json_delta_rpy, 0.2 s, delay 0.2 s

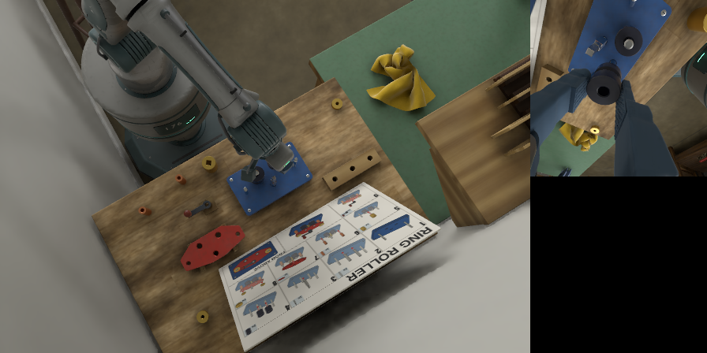R 452 150 117, -2 13 -99, -97 -25 -2, 37. Camera 633 26 1033, -15 9 -98, 52 85 0

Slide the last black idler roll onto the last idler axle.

{"arm": {"position": {"x": 0.2, "y": 0.3, "z": -0.5}, "grip": 0.26}}
